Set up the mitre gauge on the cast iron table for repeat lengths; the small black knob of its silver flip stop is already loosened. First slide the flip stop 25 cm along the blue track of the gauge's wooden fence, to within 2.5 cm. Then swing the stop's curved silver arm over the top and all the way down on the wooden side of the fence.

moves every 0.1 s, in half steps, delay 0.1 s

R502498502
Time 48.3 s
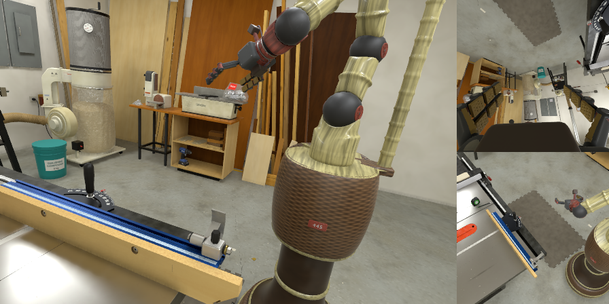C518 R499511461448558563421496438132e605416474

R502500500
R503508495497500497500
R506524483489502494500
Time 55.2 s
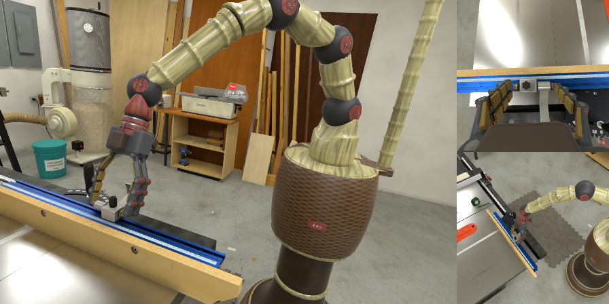C518 R441580380486591461407501536101e530456441

R507488508
R508478520
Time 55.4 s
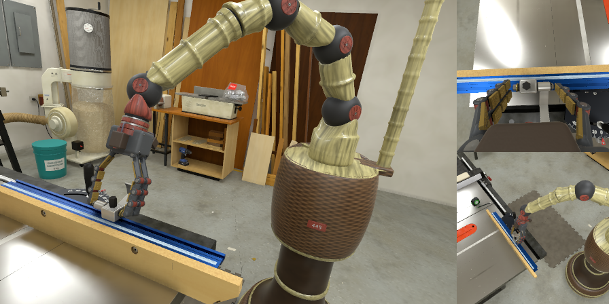C518 R441579380485591461407501536101e531455441

R512476539
R515482563502502500500
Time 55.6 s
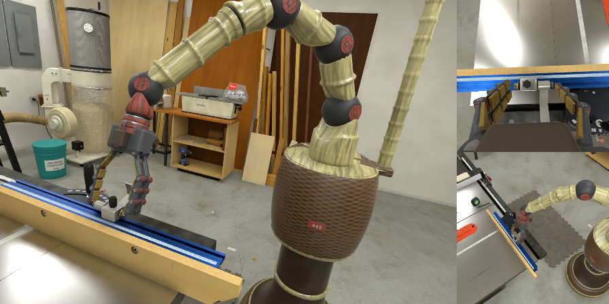C518 R442577382485591461407500536101e532453443

R516500577
R513520579502500498500
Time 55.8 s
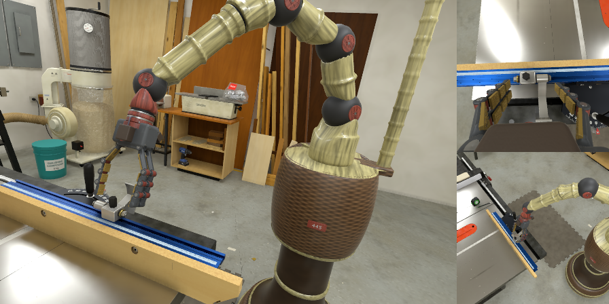C518 R444576389485591462407500537101e534450447

R508540565502500498500
R500550545
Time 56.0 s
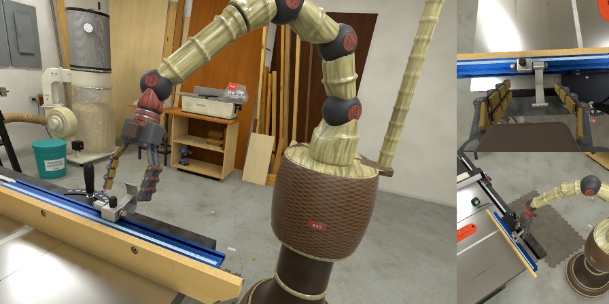C518 R445578395485591462407500537101e534451448

R499546524
R499534512502500500500
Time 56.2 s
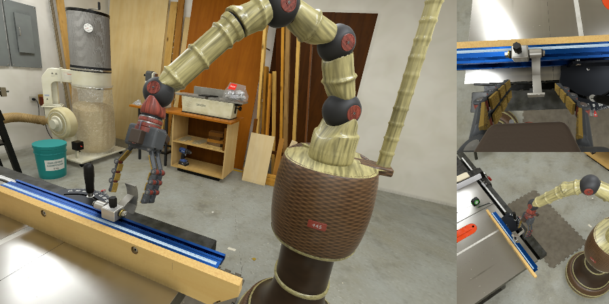C518 R444585400485591462407500537101e531454450

R501518506
R502504502
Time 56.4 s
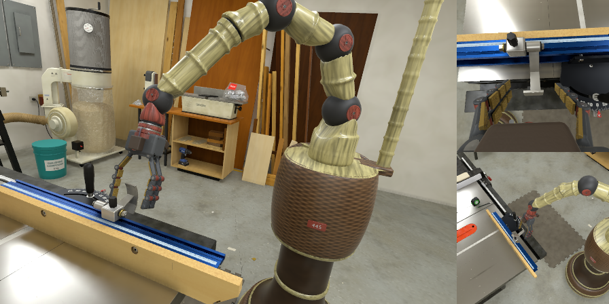C518 R444588401486592463407500537101e530455450

hold
hold
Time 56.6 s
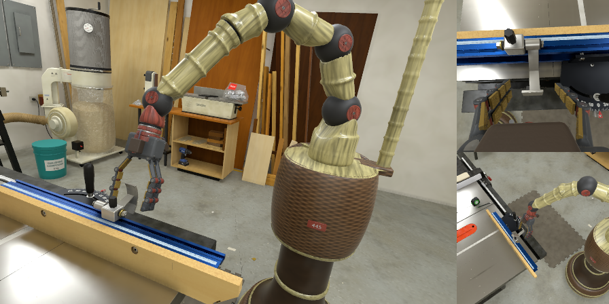C518 R444589401485592463407500537101e530456450

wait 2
R502496502500500500460
R502496502500500500460
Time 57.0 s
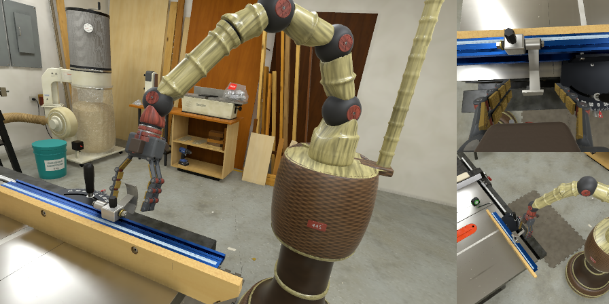C518 R444589401485592463407500537101e530456450

R502496500500500500460
hold
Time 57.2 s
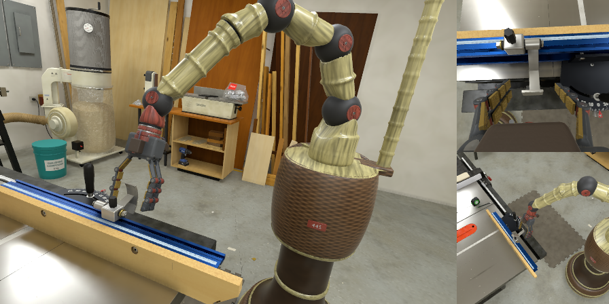C518 R444589401485592463407500537101e530456450

hold
R503496503500500500460
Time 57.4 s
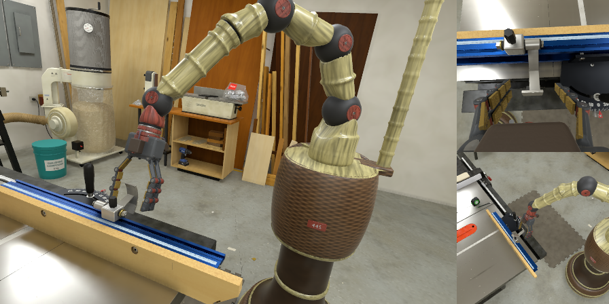C518 R444589401485592463407500537097e530456450

R503496503500500500460
R502496502500500500460
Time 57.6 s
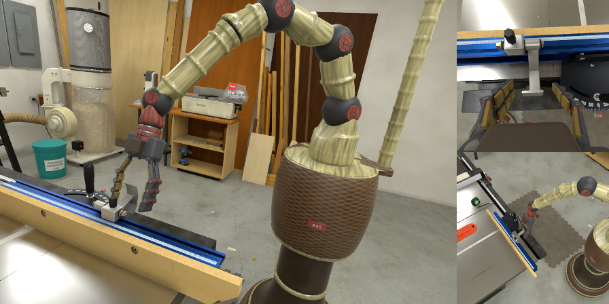C518 R444589401486592463407500537081e530456450

R502496500500500500460
R502496500500500500465
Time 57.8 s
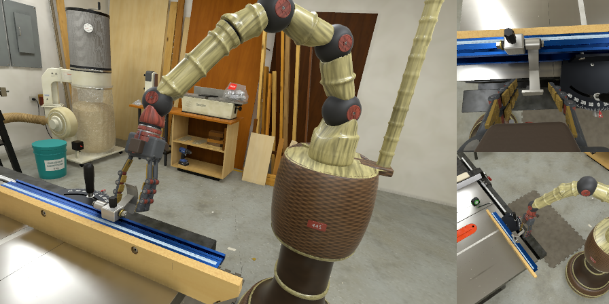C518 R444589401486592463407500537068e530456450

hold
hold
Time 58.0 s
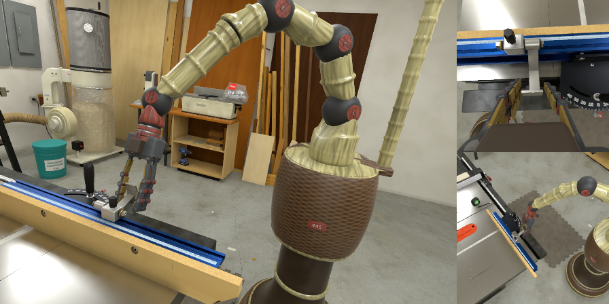C518 R444589401486592463407500537045e530456450

hold
hold
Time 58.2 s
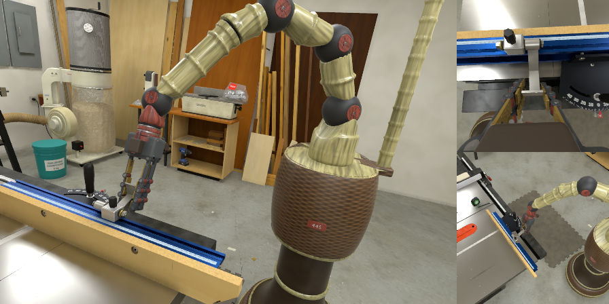C518 R444589401486592463407500537034e530456450

R503494503
R505484507
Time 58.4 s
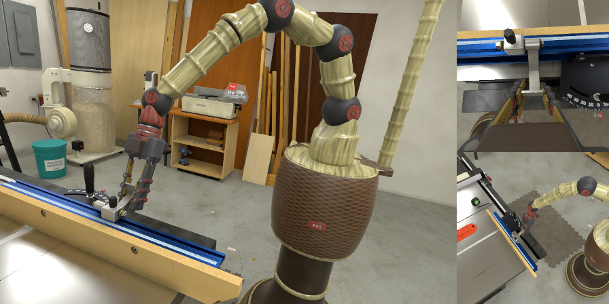C518 R444589401486592463407500537034e530456450

R505470513
R507454516
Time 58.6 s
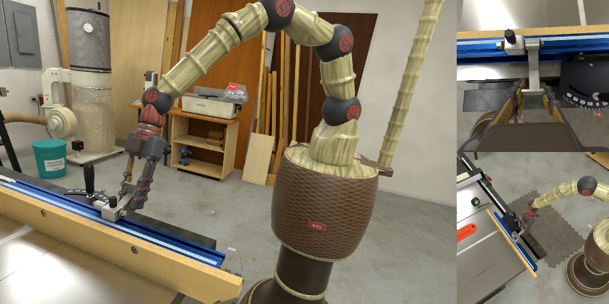C518 R444587402486592463407500537034e531454451

R505444513
R505436507
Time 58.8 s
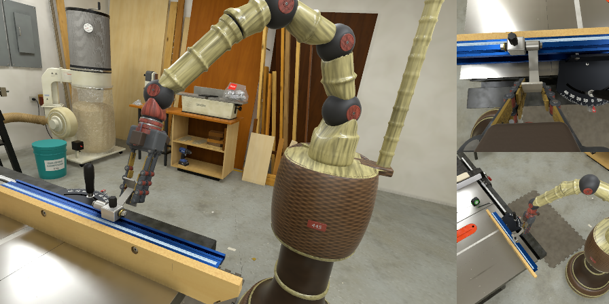C518 R445581404486592463407500537034e533451452

R502430500
R498426489498500502500
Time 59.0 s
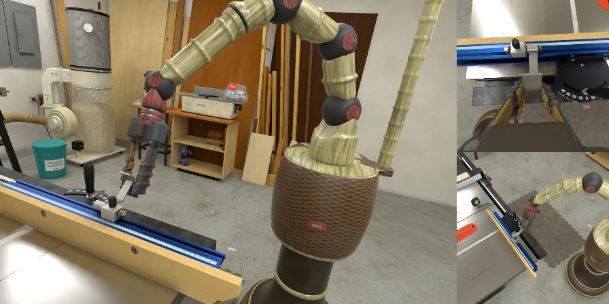C518 R445577404486592463407500537034e534449452

R495424478
R491426467
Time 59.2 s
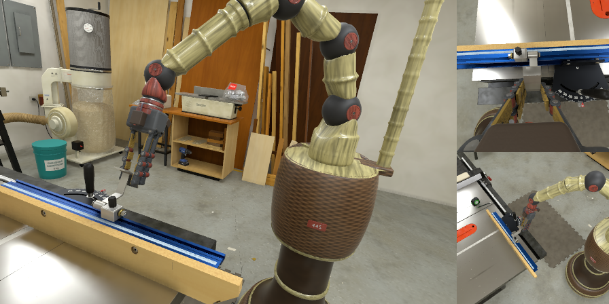C518 R444568402485592463407500537034e538445453

R485430458498500500500
R483442449
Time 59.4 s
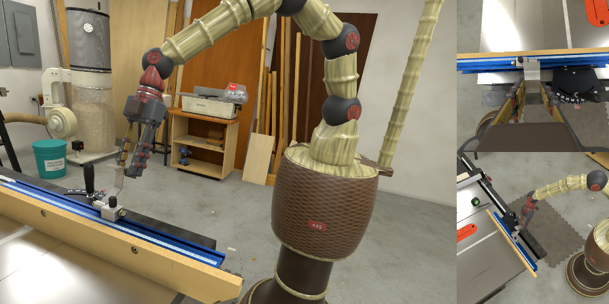C518 R442561398485592463407500537034e539443452

R480450442498500502500
R477460436495500503500
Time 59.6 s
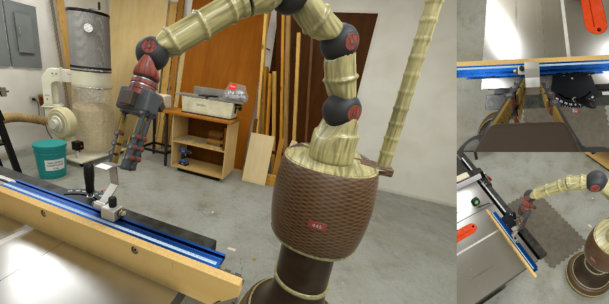C518 R440556392485591462407500537034e538443449

R476468433
R474480431
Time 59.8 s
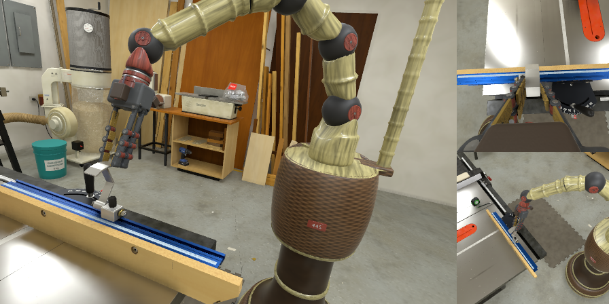C518 R437553386485591461407500537034e537444447

R475490429496500501500
R477502429
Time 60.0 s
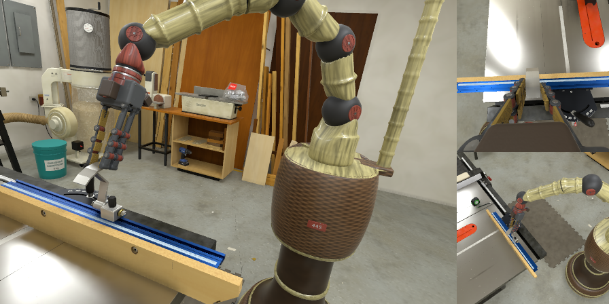C518 R434553378485591461407501537034e534447443

R478514434495500503500
R479524438
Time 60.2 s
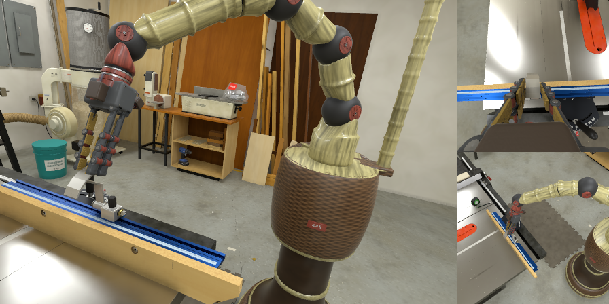C518 R431555371485590460407501537034e531451439

R482534443
R485546449
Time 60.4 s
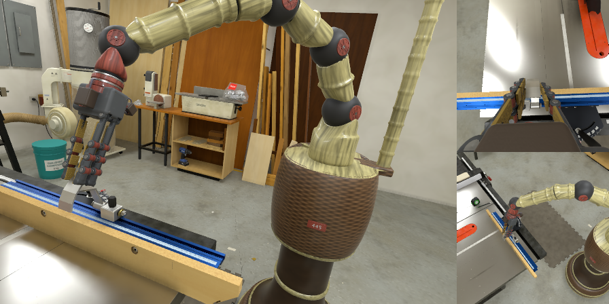C518 R429558365485590460407501537034e528456436

R487554458495500503500
R488558469
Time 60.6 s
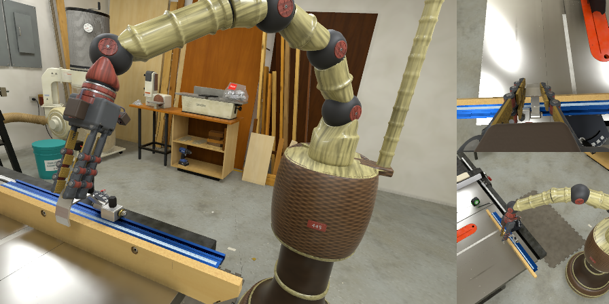C518 R427564361484590459407500537034e525461433

R495560478
R499560487
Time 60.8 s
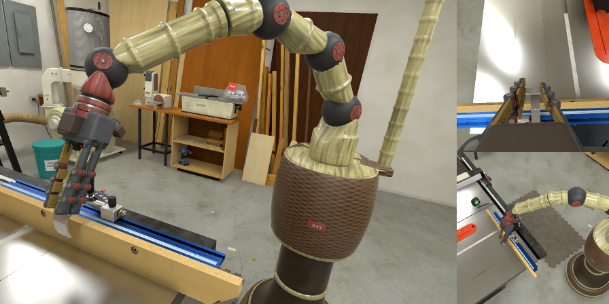C518 R426569358484589458407500537034e524463432

R501558494
R502550500
